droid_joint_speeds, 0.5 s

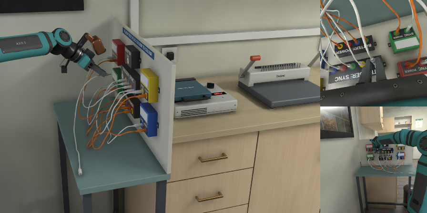R joints -6 -12 107 -37 47 52, 676 -33 233, 67 -38 -64, 49 87 0, 10. Base. Camera -421 -1255 797, 71 58 -40, 65 -76 3

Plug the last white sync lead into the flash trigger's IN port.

[0.03, 0.03, -0.01, 0.00, -0.03, -0.01, 1.00, 0.000, 0.000, 0.000]
